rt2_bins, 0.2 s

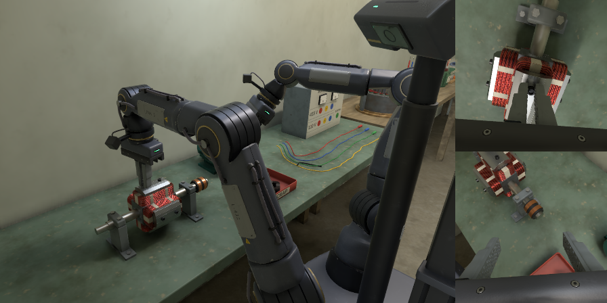R 439 -55 247, 35 51 -78, 83 -56 0, 80. L 513 227 168, 1 1 -100, 98 17 1, 8. Base. Camera -178 607 599, 65 -64 -41, -70 -71 1

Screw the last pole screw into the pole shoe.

0 128 128 128 128 128 128 69 128 128 128 127 130 39 254 128 128 128
